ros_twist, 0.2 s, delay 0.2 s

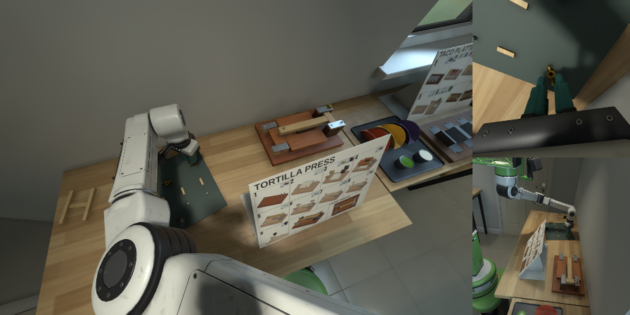R 823 265 64, 0 0 -100, 68 74 0, 16. Base. Head -17 63. Camera 503 177 619, 43 -13 -89, -29 -96 0

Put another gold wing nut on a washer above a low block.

twist: {linear: {x: 0.000, y: 0.000, z: -0.049}, angular: {x: 0.00, y: 0.00, z: 0.00}}
gripper: {position: 0.016}
cmd_vel: {linear: {x: 0.000, y: 0.000}, angular: {z: 0.00}}
head: {pan: 0.00, tilt: 0.00}
